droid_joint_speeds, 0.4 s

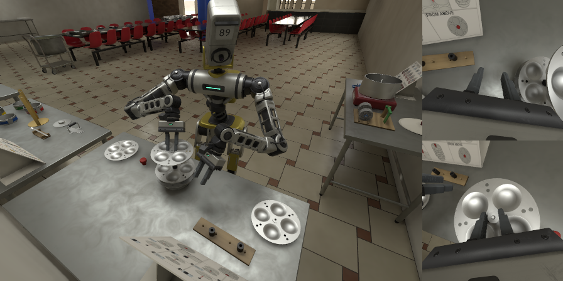R joints 61 37 -61 131 -135 96 60, 429 -87 197, 57 18 -80, 29 -96 0, 25. L joints 47 27 -42 107 -135 87 18, 520 84 158, 48 -31 -82, -55 -83 0, 39. Torso joints 416. Base. Camera 1003 310 740, -75 -28 -60, -34 94 -1

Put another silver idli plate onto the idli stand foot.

[-0.31, 0.07, -0.22, -0.06, -0.41, -0.31, 0.00, 1.00, 0.00, 0.00, 0.00, 0.00, 0.00, 0.00, 0.00, 0.64, 0.000, 0.000, 0.000, 0.000]
